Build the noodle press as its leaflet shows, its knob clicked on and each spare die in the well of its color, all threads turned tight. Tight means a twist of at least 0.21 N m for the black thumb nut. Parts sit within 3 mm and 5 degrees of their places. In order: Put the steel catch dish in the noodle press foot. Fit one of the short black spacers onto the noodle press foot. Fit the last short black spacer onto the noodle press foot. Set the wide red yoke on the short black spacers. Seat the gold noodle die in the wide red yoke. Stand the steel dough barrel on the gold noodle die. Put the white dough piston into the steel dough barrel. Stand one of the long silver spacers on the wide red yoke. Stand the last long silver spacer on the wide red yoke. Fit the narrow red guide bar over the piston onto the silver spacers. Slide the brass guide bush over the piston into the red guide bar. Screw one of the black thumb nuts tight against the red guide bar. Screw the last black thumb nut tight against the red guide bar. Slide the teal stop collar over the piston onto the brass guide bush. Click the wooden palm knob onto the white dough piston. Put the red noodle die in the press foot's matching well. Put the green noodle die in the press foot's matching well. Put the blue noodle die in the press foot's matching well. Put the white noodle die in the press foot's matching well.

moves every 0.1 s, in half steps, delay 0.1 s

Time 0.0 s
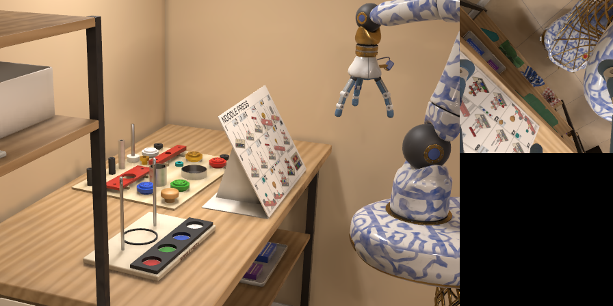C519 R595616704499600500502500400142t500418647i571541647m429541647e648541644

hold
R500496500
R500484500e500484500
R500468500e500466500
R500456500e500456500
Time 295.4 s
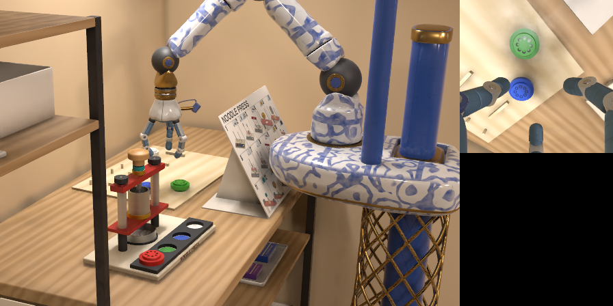C519 R460649699500600500488500401068t500458647i536521646m463521646e520533715

R537570536500494500500
R524556521
R513540510501498501500
R506520503
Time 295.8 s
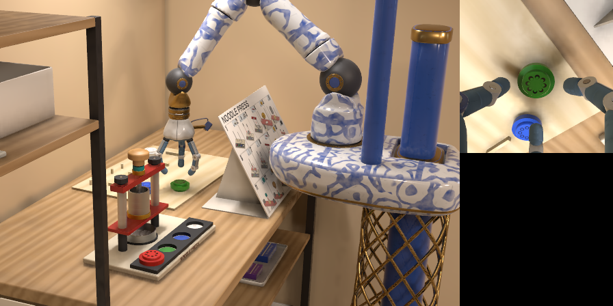C519 R468664707500600499492499400068t500458647i536521646m463521646e518538720

hold
hold
hold
R499516501501500499500
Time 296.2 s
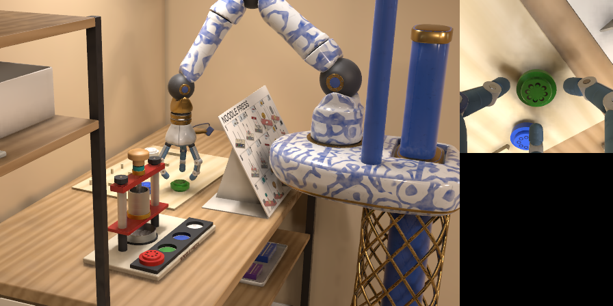C519 R469666708499600500493500400068t500458647i536521646m463521646e517539719

R499532499
R499536499
R501532499501500499500t500503500i498498500m502499500
R500522500t500506500i496497500m504498500
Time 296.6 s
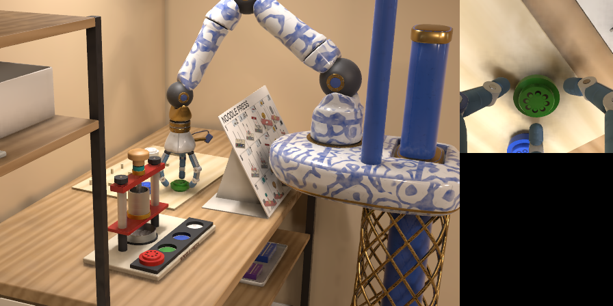C519 R468673708500600501493501400068t500458647i536521646m463521646e513543719

R499510499500500500500m504498500
R500502500t500506500i496498500m504498500
Rt500506500i496498500m504498500
Rt500506500i496498500m504498500
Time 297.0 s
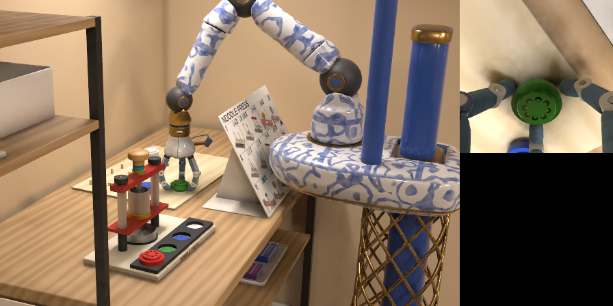C519 R468675708500600501493501400056t500466647i532518646m468518647e511545718

Rt500506500i496498500m504498500
Rt500502499i499499500m501500500
Rt500505498i494496498m506496498
Rt500509496i489493496m512493496
Rt500512496i485491495m515491495
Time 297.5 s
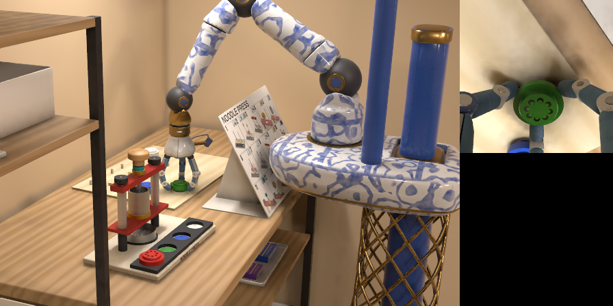C519 R468675708500600501493501400053t500468647i531518647m469518647e511545718

hold
hold
R500480500i487492496
R499460499
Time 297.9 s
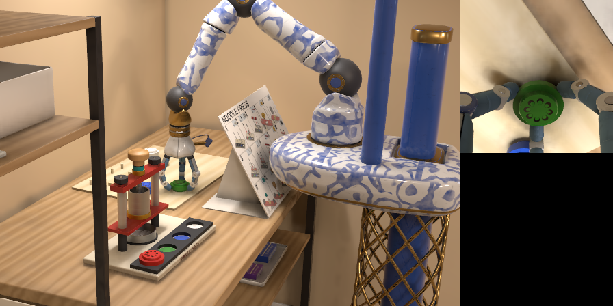C519 R468675708501600501493501400050t500469646i529517646m470517646e511545718

R497438497
R494420494
R490408485
R484402476
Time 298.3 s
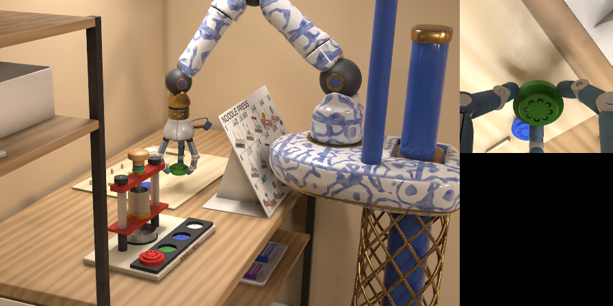C519 R467660706500600501493501400050t500469646i530517646m470517646e518537718

R477404466
R472408457
R468416444
R469426434
